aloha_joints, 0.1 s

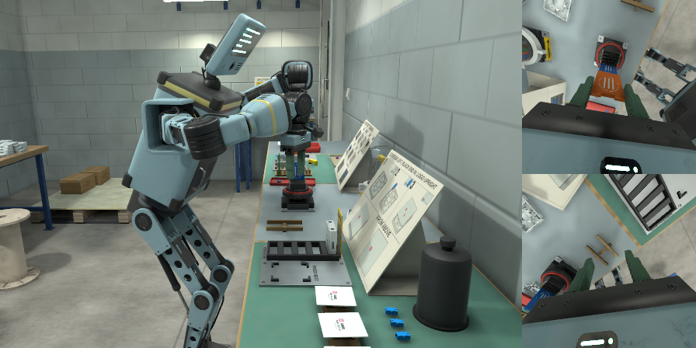R joints 115 58 -76 109 -86 103 -107, 468 -301 204, 0 0 -100, -35 -94 0, 56. L joints 139 9 -91 90 -67 93 2, 439 -24 286, 1 1 -100, -98 -19 -1, 53. Torso joints 422. Base. Camera 629 -1511 506, -21 95 -24, 98 21 -1
[2.420, 0.159, -1.588, 1.575, -1.175, 1.619, 0.040, 0.49, 2.003, 1.006, -1.329, 1.906, -1.492, 1.801, -1.873, 0.51, 0.422, 0.000, 0.000, 0.000]

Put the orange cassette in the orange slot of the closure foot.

[2.375, 0.140, -1.609, 1.587, -1.214, 1.576, 0.040, 0.39, 2.002, 1.007, -1.328, 1.906, -1.492, 1.800, -1.874, 0.51, 0.422, 0.000, 0.000, 0.000]
